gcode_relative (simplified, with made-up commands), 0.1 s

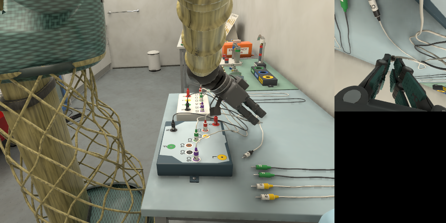R 624 -323 99, 71 1 -71, -4 100 -3, 11. Base. Camera 290 -896 424, 10 90 -43, 99 -15 -7

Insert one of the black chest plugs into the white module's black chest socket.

G91 G1 X0.7 Y0.5 Z13.8 A-1.0 B1.8 C3.3 S0.0
